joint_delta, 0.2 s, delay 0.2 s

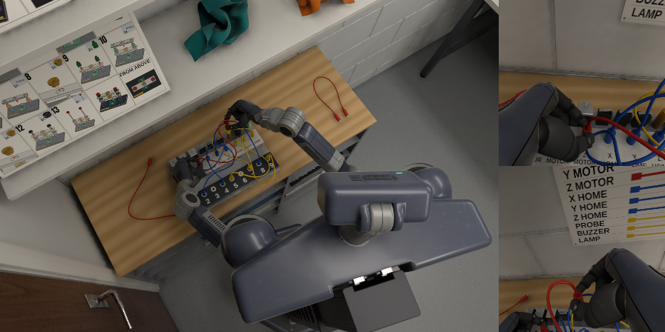R joints -20 31 -17 94 15 -67 55, 501 152 259, -2 72 -70, 100 3 0, 2, tips 15 35 124, 16 58 125, 7 45 63, -10 43 56, -22 42 51. L joints 20 -6 12 97 44 -52 0, 471 284 70, 38 -55 -74, -85 -53 -4, 1, tips 16 -35 124, 16 -58 125, 7 -45 63, -10 -43 56, -22 -42 51. Torso joints 639. Base. Camera -40 253 1444, 31 -10 -95, -29 -96 1

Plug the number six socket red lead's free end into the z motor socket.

R500501500499500500500498t502516495i503484494m500500500r500500500l500500500 L500496500486506509488499t502477491i505524489m500500501r500501500l500500500 B500500500
